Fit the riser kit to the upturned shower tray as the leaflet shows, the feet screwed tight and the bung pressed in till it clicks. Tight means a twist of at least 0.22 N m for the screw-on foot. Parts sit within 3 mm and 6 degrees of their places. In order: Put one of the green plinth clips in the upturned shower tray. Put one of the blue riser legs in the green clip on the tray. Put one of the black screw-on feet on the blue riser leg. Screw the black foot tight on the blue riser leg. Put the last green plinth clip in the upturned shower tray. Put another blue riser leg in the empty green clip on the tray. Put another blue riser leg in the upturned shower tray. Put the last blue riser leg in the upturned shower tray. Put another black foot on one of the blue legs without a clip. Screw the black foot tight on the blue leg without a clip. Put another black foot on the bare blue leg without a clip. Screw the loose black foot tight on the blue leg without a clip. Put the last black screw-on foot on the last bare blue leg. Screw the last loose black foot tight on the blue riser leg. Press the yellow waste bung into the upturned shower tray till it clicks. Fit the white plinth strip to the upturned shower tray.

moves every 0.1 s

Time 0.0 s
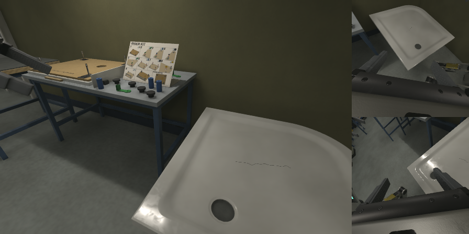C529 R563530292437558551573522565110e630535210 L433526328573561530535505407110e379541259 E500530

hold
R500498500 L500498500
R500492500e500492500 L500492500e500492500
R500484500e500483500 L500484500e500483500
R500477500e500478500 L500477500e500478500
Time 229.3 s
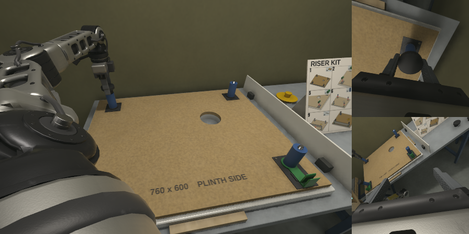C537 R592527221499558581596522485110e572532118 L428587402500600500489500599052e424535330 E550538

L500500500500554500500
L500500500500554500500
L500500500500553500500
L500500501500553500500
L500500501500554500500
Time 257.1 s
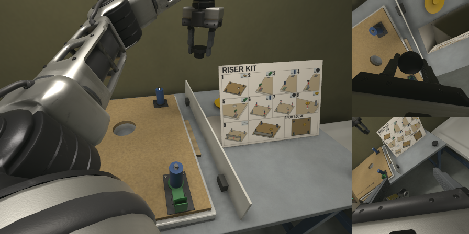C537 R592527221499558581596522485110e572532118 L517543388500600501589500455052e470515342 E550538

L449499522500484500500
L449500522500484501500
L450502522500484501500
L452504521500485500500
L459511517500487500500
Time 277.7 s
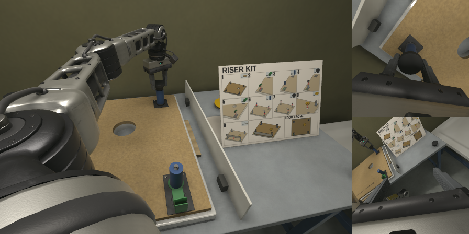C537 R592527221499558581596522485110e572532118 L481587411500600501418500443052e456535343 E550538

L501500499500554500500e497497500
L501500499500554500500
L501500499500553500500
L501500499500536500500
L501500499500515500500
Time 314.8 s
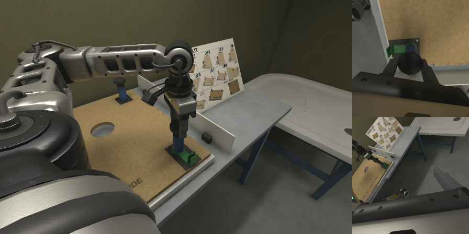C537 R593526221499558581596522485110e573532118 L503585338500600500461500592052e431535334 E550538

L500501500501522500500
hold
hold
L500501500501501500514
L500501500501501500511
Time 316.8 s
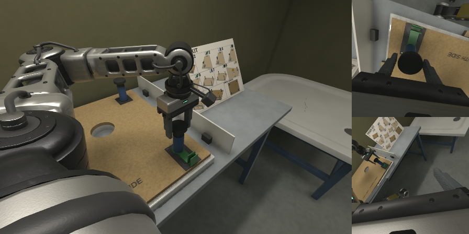C537 R593527221499558581596522485110e572532118 L503586338500600499433499426063e431536334 E550538

L500500500500447500500
L500501500499446500500
L500500500499446500500
L500500500500447500500
L500500500500447500500
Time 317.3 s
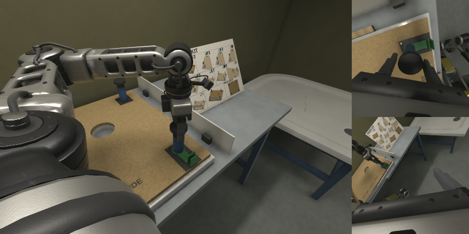C537 R593527221499558581596522485110e572532118 L503586338501600499527499404063e430536334 E550538

L501500500500447500500
L500500500500447500500
L500500500500447500500
L500500500500446500500
L500500500500446500500
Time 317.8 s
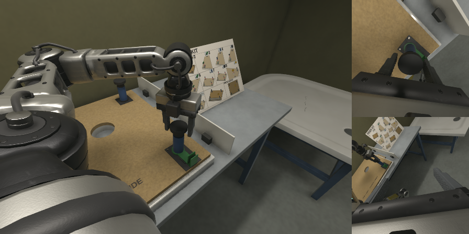C537 R593527221499558581596522485110e572532118 L503586338501600500596499472063e430536334 E550538

L500500500499447500500
L500500500499447500500
L500500500500447500500
L500500500500447500500
L500500500499447500500
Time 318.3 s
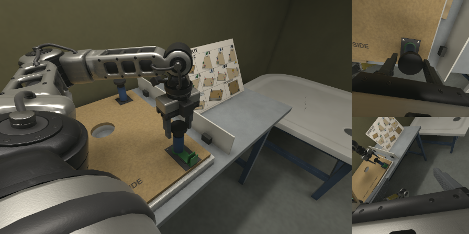C537 R593527221499558581596522485110e572532118 L503586338501600501576499565063e430537334 E550538

L500500500499448500500
L500500500500464500500
L500500500500486500500
Le501495501
hold
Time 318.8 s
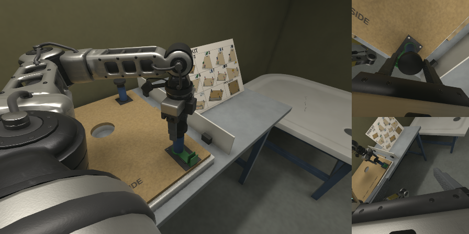C537 R593527221499558581596522485110e572532118 L503586338501600501542499591063e431536334 E550538

L500499500500500500500
hold
L500500500500500500484
hold
hold
hold
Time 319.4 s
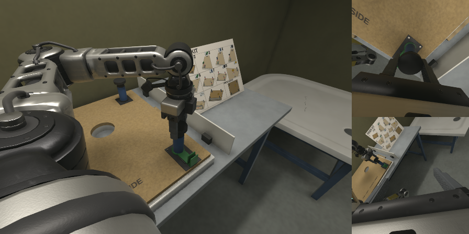C537 R593527221499558581596522485110e572532118 L503586338500600501542499591052e431536334 E550538

L500500500500502500500
L500500500500518500500
L500500500500539501500
L500500500501551501500
L500500500501553500500
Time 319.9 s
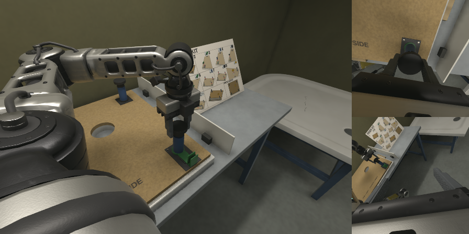C537 R593527221499558581596522485110e572532118 L503586338500600501586499552052e431536334 E550538

L500500500500553500500
L500500500500554501500
L500500500501554501500
L500500500501554500500
L500500500501554501500
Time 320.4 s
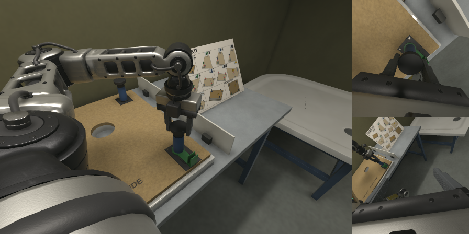C537 R593527221499558581596522485110e572532118 L503586338501600501589499455052e430536334 E550538

L500500500501553501500
L500500500501553501500
L500500500501554501500
L500500500501554501500
L500500500502553501500
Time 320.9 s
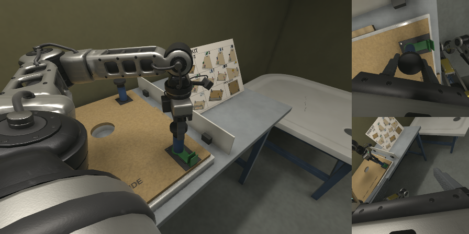C537 R593527221499558581596522485110e572532118 L503586338501600500510499400052e430537334 E550538

L500500500502553500500
L500500500502554500500
L500500500502554500500
L500500500502554500500
L500500500501554499500
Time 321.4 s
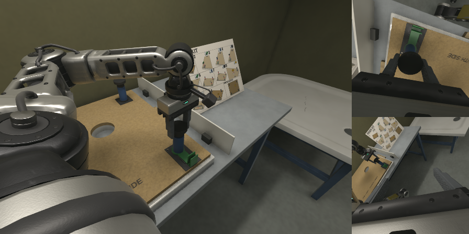C537 R593527221499558581596522485110e572532118 L503586338500600500421500439052e431537334 E550538

L500500500501553499500
L500500500501553499500
L500500500501554499500
L500500500500554500500
L500500500500553500500
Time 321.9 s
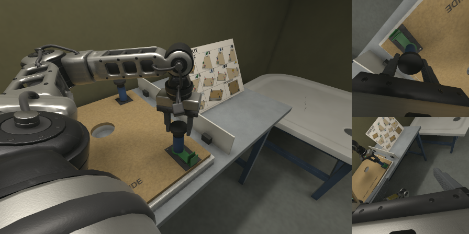C537 R593527221499558581596522485110e572532118 L503586338500600500406500535052e431537334 E550538

L500500500500553500500
L500500500500554500500
L500500500500554500500
L500500500501552500500
L500500500501535500500
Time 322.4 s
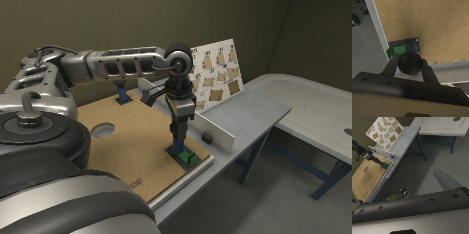C537 R593527221499558581596522485110e572532118 L503587338501600500475500597052e431538334 E550538

L500500500501514500500
Le501495501
Le501493501
Le501494501
hold
hold
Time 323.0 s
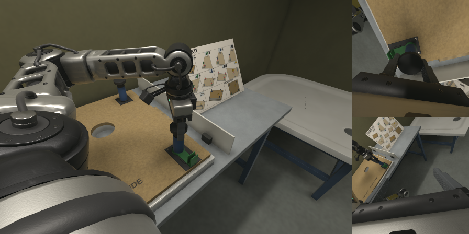C537 R593527221499558581596522485110e572532118 L503587338501600500481500598052e431537334 E550538

L500500500500500500514
L500500500500500500511
L500500500501499501500
L500500500501482501500
L500500500500461500500
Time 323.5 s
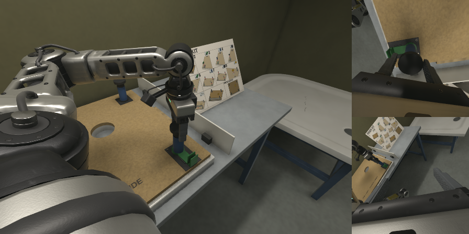C537 R593527221499558581596522485110e572532118 L503587338500600501462499593063e431537334 E550538

L500500500500450499500
L500500500500447500500
L500500500499446500500
L500500501499446500500
L499500501500447500500
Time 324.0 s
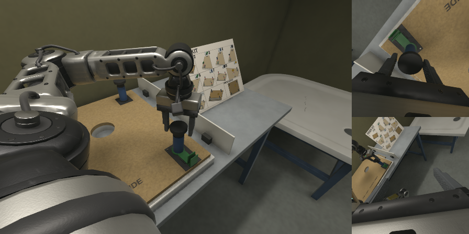C537 R593527221499558581596522485110e572532118 L503586338500600500402500519063e431538334 E550538

L500500500500447500500
L500500499499447499500
L500501499499447499500
L500500500500447500500
L501500500500447500500
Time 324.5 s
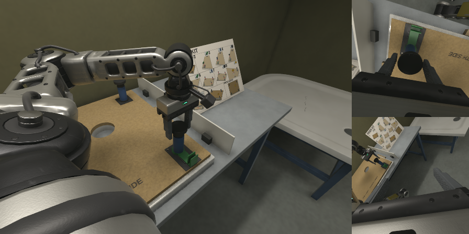C537 R593527221499558581596522485110e572532118 L503587338500600500431500427063e431538334 E550538

L500500500499446500500
L500500500499446500500
L500500500500447500500
L500500500500447500500
L500500500500447500500e499497500
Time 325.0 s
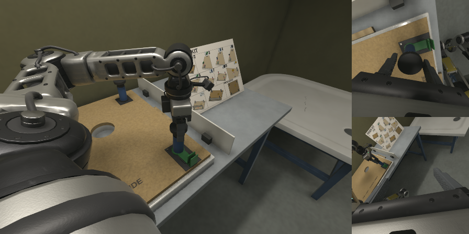C537 R593527221499558581596522485110e572532118 L503587338501600500525500403063e431538334 E550538

L500500500499447500500
L500500500500447499500
L500500500500447500500
L500500500499447500500
L500500501499446500500
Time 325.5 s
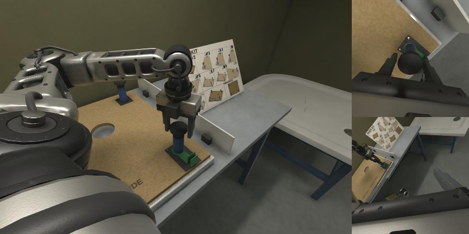C537 R592528221499558581596522485110e572532118 L503587338501600500595499469063e430538334 E550538

L500500501500446500500
L500500500500447500500
L500500499499447500500
L500500500499447500500
L500500500500447500500
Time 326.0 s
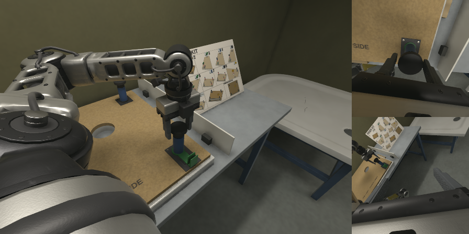C537 R593528221499558581596522485110e572532118 L503587338501600501577499564063e430538334 E550538

L500500500500448500500
L500500500499465500500
L500500500499486500500
L500500500500497500500
hold
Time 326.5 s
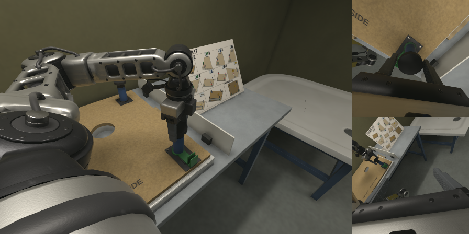C537 R593528221499558581596522485110e572532118 L503587338501600501544499590063e431539334 E550538

L500500500500501500484
hold
L500500500500500500500
hold
L500500500500501500500
L500500500500518500500
L500500500501539500500
